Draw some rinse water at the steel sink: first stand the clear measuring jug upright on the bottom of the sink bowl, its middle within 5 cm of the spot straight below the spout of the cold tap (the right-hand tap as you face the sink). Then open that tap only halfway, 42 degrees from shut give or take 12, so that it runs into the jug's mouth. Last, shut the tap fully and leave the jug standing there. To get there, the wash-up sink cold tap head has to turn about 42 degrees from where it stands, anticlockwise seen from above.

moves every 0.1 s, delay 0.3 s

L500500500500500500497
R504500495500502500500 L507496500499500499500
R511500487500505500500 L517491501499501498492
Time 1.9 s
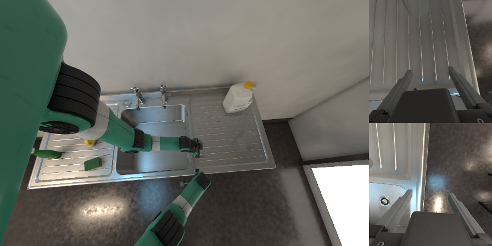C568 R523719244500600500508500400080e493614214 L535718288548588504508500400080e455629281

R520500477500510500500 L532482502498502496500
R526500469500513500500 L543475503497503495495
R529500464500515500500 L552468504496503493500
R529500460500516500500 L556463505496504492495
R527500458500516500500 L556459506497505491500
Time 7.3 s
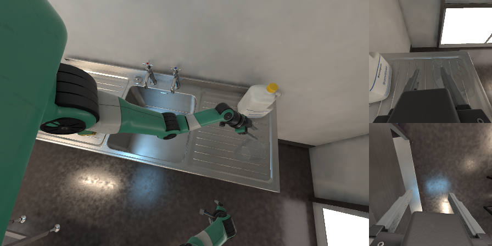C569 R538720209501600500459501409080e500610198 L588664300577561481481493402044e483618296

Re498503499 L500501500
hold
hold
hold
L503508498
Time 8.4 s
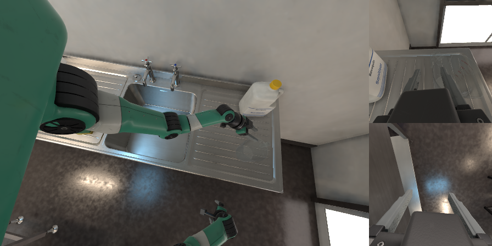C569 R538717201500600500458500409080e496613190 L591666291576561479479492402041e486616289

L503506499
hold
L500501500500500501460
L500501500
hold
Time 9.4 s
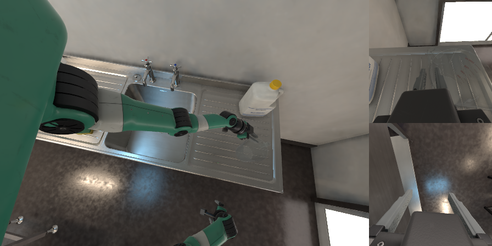C569 R538717201500600500458500409080e496613190 L595674288576561479479492403012e494610289

L500488500
L497478501500499500500
L483474507500494500500
L467479513500488499500
L451488520500482499500
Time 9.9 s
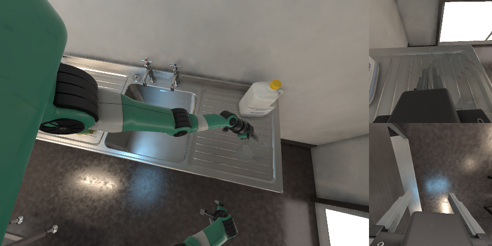C569 R538717201500600500458500409080e496613190 L595672288576562479479492403009e494610289

L443494523500479499500
L440498525500477499500
L438500525500477499500
L438500525500476499500
L438500525500476500500
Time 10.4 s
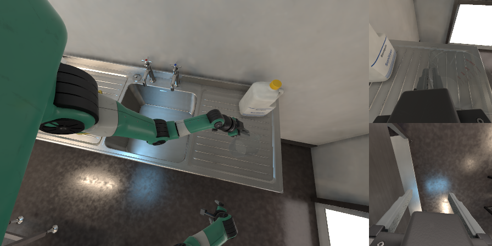C569 R538717201500600500458500409080e496613190 L578666295578562495499493400009e473623284

L437500525500476500500
L437501526500477500500
L436501526500477499500
L436501525500477499500
L436501525500477500500
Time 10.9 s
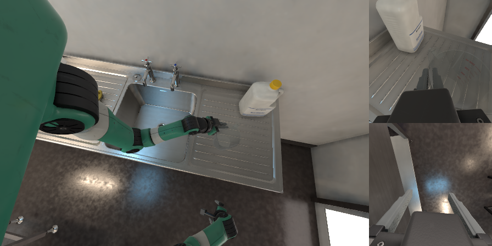C569 R538717201500600500458500409080e496613190 L551666306575562522533493406009e448628278

L435501524500477500500
L435501525500476500500
L434501524500476500500
L435501524500476500500
L434501524500477500500
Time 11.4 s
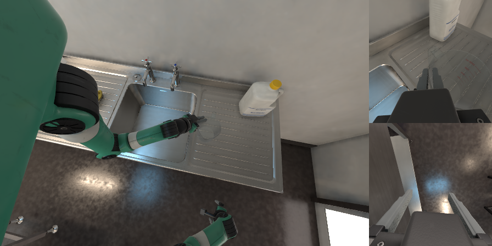C569 R538717201500600500458500409080e496613190 L524666317564561546562493422009e428626273

L434501524500477500500
L433501523500477500500
L433502523501476501500
L434503522501476501500
L438509522500477500500
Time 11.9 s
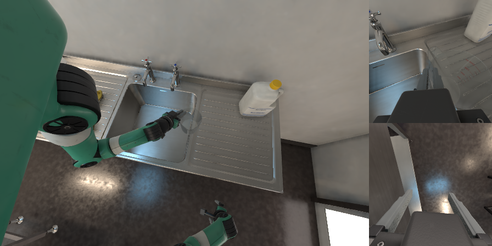C569 R538717201500600500458500409080e496613190 L496666328545561565585492448009e414620265

L443517522500477500500
L453532522500477500500
L464546521500478501500
L477558519499480500500
L487563517499482500500
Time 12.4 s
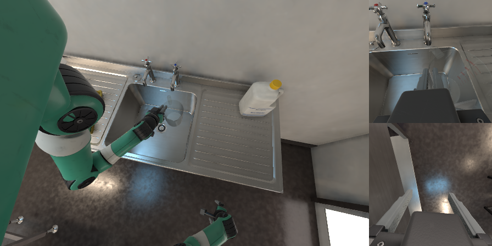C569 R538717201500600500458500409080e496613190 L470669337521561576598493479009e415616249

L495563522499485500500
L501559529499487500500
L505548540499491500500
L509536547
L509524545
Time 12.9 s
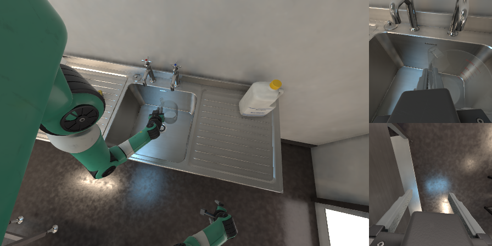C569 R538717201500600500458500409080e496613190 L462693347499560580600493507009e426623257

L508517537
L505510523
L503505511
hold
hold
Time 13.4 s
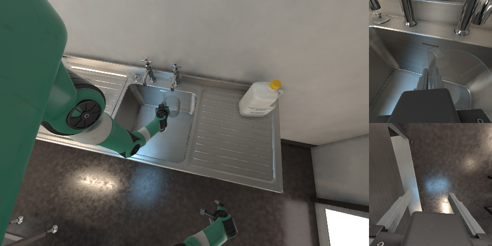C569 R538717201500600500458500409080e496613190 L465706364494561579599493513009e444628275

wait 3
R500501500e500501500 L500501501
R500506500e500506500 L500505501e500506500
R500513500e500513500 L500512500e500513500
R500521500e503518501 L500521500e500520500
R500528500e514513504 L500528500e502524503
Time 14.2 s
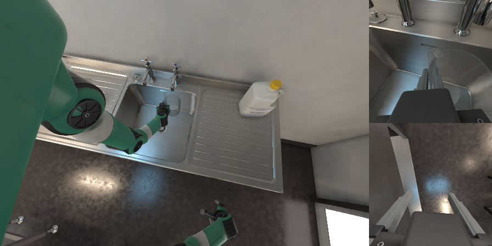C569 R538717201500600500458500409080e496613190 L466707366494561579599494512009e446628278

R501533501e514515504 L501533500e503527505
R501532501e510519503 L501532500e502528504
R501530501e503526501 L500530499e501528501
R501530500e500528500 L500529500e500528500
R501530500e500528500 L500529500e500528500
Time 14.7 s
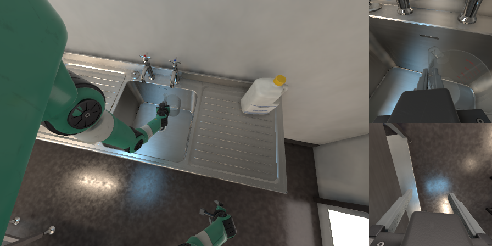C569 R537723205501600500458501409080e498613195 L464712370494561579599493513009e445631283

R501530500e500529500 L500529500e500528501
R501530500e500528500 L500528500e500528500
R501529501e500529500 L500528500e500528499
R500530501e499529500 L500528500e500528500
R501528501e499529500 L500527500e499528498
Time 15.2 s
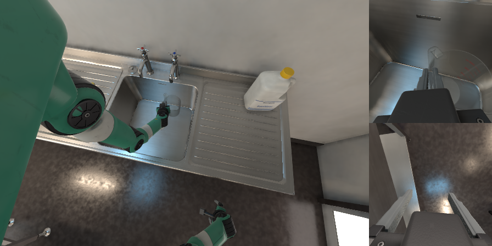C569 R539720206501600500459501409080e501610195 L464710370493561579599494514009e447628283

R500523500e484541495 L500522500e497528495
R501515500e484533495 L500514500e497520496
hold
hold
hold
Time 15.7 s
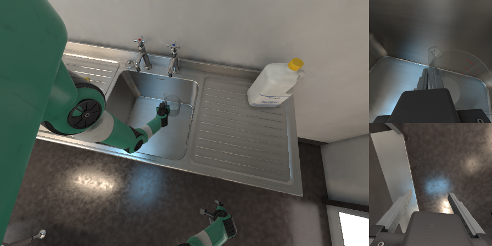C568 R543720210500600500459500409080e504612199 L469710374493561579599493514009e451630286

hold
hold
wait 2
L500502500
L500504500
L500506500
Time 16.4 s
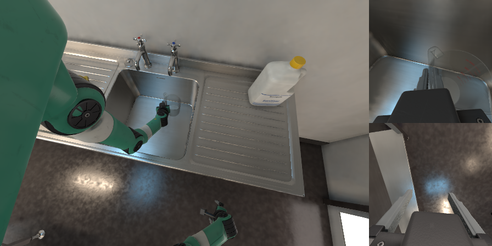C569 R539720206500600500459500409080e497616194 L464709370493561579599494513009e446631282

L500507500
L500499500
hold
hold
hold
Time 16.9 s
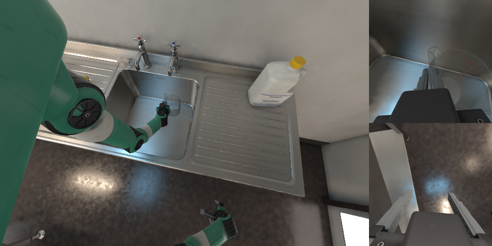C569 R538720206500600500459500409080e497616194 L465711371494562578599493513009e446631283

hold
hold
L500501499500500500527
hold
L500500500
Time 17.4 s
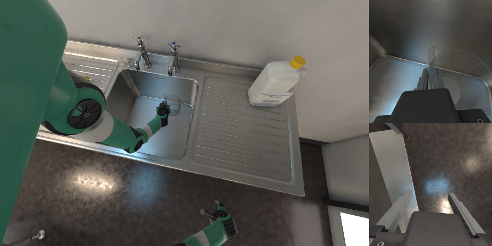C569 R539720206500600500459500409080e497616194 L465710370493561579599494513009e446631283

hold
hold
hold
hold
L500493495
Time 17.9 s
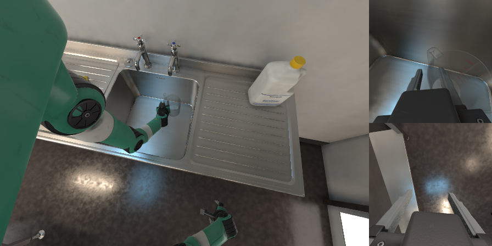C569 R539720206500600500459500409080e497615194 L464710370493561579599494513036e446631283

L501483489
L502469478
L503459470
L503455466
L503457468
L502469478
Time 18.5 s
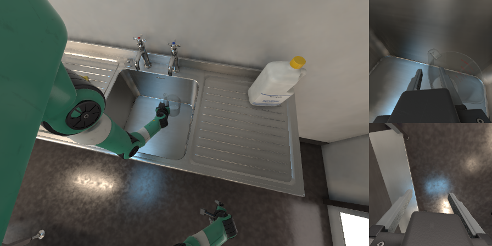C569 R539720206500600500459500409080e497615194 L465703366493561579599494514036e442631277

L501483489
hold
hold
hold
hold
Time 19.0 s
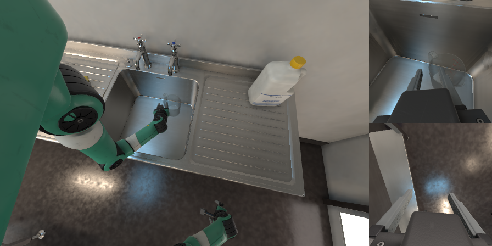C569 R539720206500600500459500409080e497615194 L466690355493561579599494513036e431628267

R500498500 L500498500
R500494500e500494500 L500494500e500494500
R500489500e500489500 L500489500e500489500
R500483500e500483500 L500483500e500483500
R500478500e498479500 L500478500e500478500
R500472500e500475500 L500473500e500475499
R500468500e504469501 L500468500e499472499
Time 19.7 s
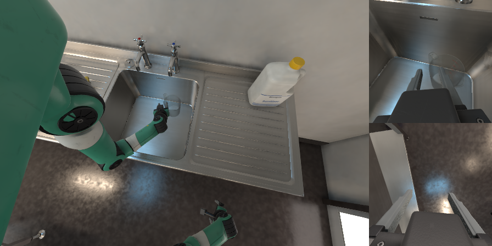C569 R539719206500600500459500409080e497615194 L466689355493561579599494513036e430627267

R500466500e507466502 L500467500e499471499
R500467500e506467502 L500468500e499471499
R499469500e503470501 L500471500e500472500
R498468500e503470501 L500470500e500472500
R498469499e502470501 L500471500e500472500
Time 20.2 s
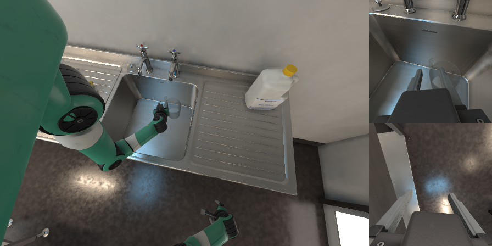C569 R537718211499600500459500409080e495614199 L463687360493561579599494514036e427627271

R499469499e502471500 L500471500e500472500
R499469499e501471500 L500472500e500472500
R498469500e501471500 L500471500e500472500
R498469500e500471500 L500471500e500472500
R498470500e500472500 L500471500e500472500
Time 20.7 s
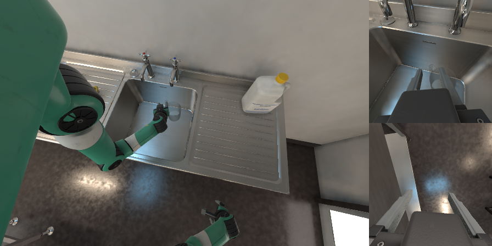C569 R537722209499600500458499409080e496618198 L465691359494561579599494513036e428631271

R498469499e502470500 L500470500e500472500
R499469499e501471500 L500471500e500472500
R499468500e502470501 L500471500e500472500
R499469500e502470501 L500471500e500472500
R498469500e501471500 L500471500e500472500
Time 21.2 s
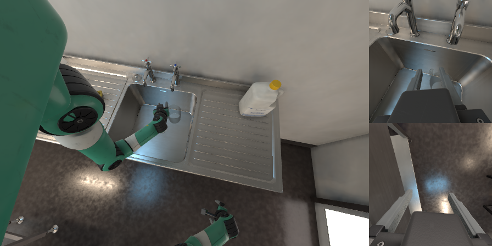C569 R539715201499600500458499409080e497611190 L467684351494561579599494512036e430624263

R498469499e500471500 L500471500e500472500
R498469499e501471500 L500471500e500472500
R499469499e500471500 L500471500e500472500
R499472500e497474499 L500474500e501472500
R499476500e495476499 L500478500e502472501
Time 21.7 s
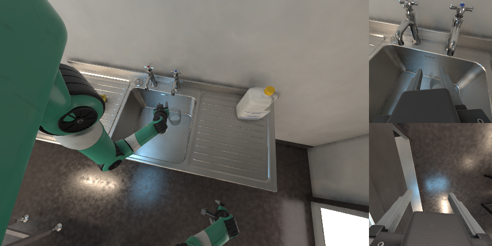C568 R545720210499600500461499408080e504616197 L469690358492561579599494515036e435629268

R498482500e497480499 L500483500e502478501
R499488500e499486500 L500489500e501486501
L500494500
hold
hold
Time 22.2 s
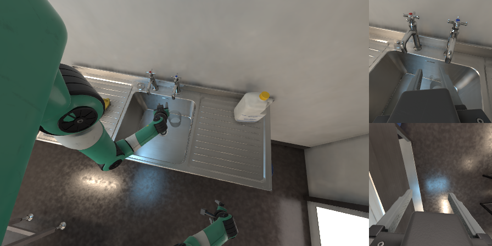C568 R539716207500600500458500409080e497612195 L466686356493561579599493513036e431625268

hold
L504498509498502497500
L508497520497506494500
L514495534495510490500
L516494543495513487500
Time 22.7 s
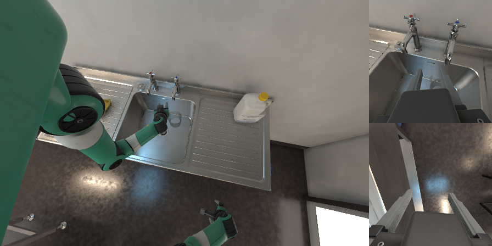C568 R539715212500600500458500409080e497610200 L466685361493561579599493513036e431623273

L519491550496514485500
L519489553496515484500
L520489553496516485500
L520489549496516485500
L518490541497514487500
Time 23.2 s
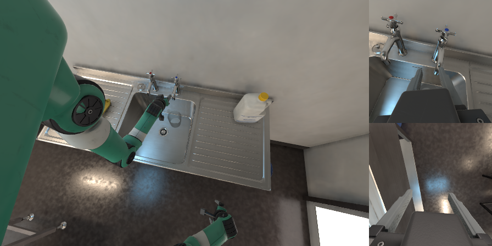C568 R539715212500600500458500409080e497610200 L472683377516566573598478499036e440625276

L514492531497510490500
L508495519498506494500
hold
hold
hold
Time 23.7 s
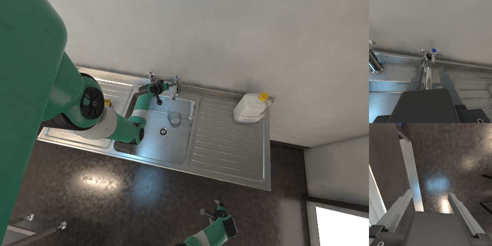C568 R539715212500600500459500409080e497610200 L480680395541565564590460483036e447625295

hold
L504504504500500500496
L508509508500501500494
R500500500 L513514513
L514516515
L513515514
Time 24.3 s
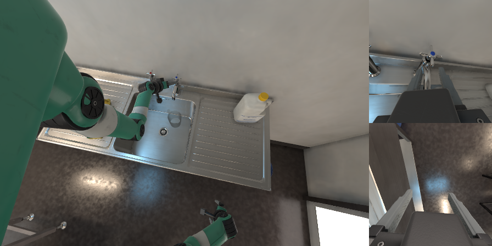C569 R539715212500600500458500409080e497610200 L481680397543564563589458482036e447625299

L510512511
L506507507500500501500
hold
L501501501
L500500500500500500470
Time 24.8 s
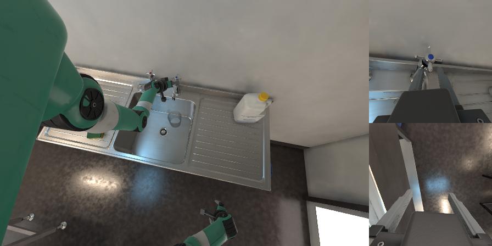C568 R539715212500600500458500409080e497611200 L486686403544564563589458481030e449623308

hold
hold
hold
hold
hold
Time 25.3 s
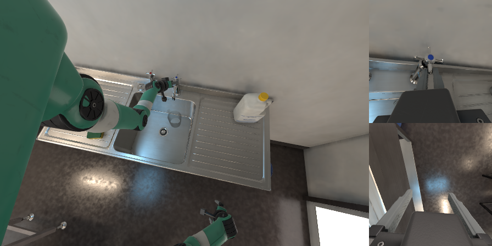C568 R539715212500600500458500409080e497610200 L486686403543564563589459481010e449623309

L501500500500497500500
L502500500500492500500
L503501500500486500500
L505501500500481500500
L506501500499478499500
L507501500499477499500
L508501500499477499500
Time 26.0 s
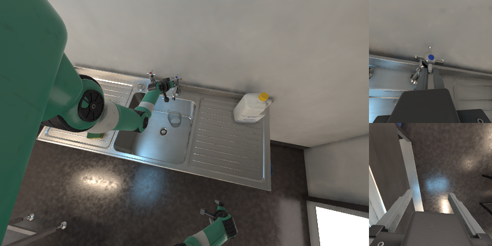C569 R539715212500600500458500409080e497610200 L487686403536565567591459490010e450623308

L508501501500477499500
L508501501500477499500
L508501502500477499500
L508501502500478499500
L507501502500480499500
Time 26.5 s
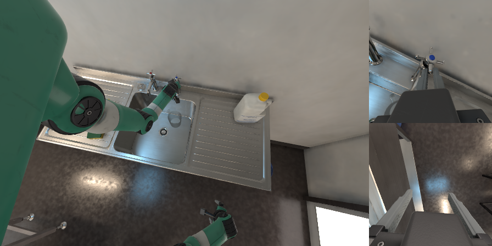C568 R539715212500600500458500409080e497611200 L488686404511564576589460522011e455623306

L507501502500484498500
L506501502499488498500
L505501501499493499500
L504501501499496499500
hold
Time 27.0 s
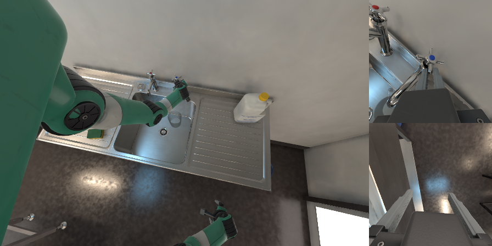C568 R539715212500600500459500409080e497611200 L490686404488564576578459546011e465618313

hold
hold
hold
hold
hold
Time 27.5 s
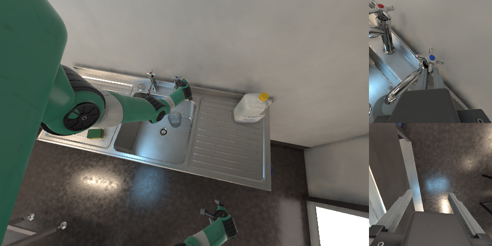C568 R539715212500600500458500409080e497610200 L490686405484564575576459551011e468616316

hold
hold
hold
hold
hold
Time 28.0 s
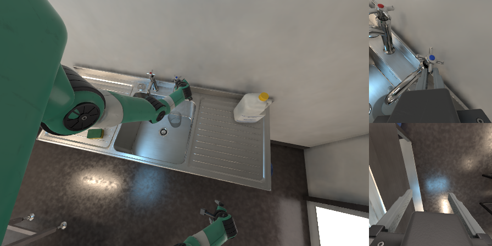C568 R539715212500600500458500409080e497610200 L490686405484564575576459551011e468616316

hold
hold
hold
hold
hold
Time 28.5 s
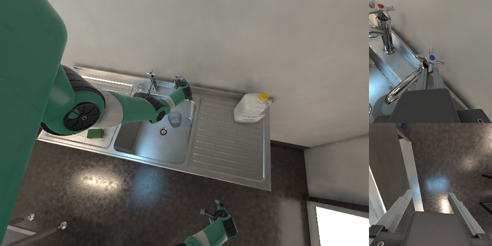C568 R539715212500600500458500409080e497610200 L490686405484564575576459551011e468616316

hold
hold
hold
hold
hold
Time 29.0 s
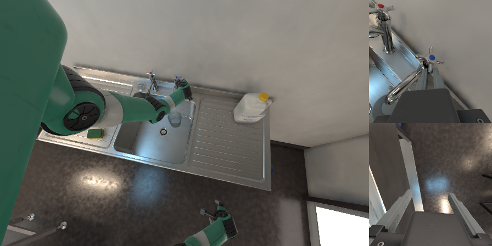C568 R539715212500600500458500409080e497610200 L490686405484564575576459551011e468616316

hold
hold
hold
hold
hold
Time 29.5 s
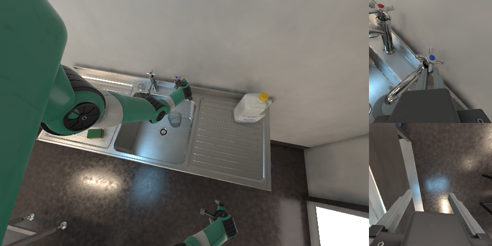C568 R539715212500600500458500409080e497610200 L490686405484564575576459551011e468616316

hold
hold
hold
hold
L503501500500502499500
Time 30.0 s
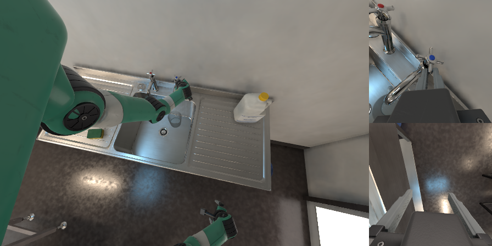C568 R539715212500600500458500409080e497610200 L490686405484564575576459551011e468616316

L503501500499505499500
L502501499499510499500
L500501498499515499500
L499501497500519500500
L497501497500521500500
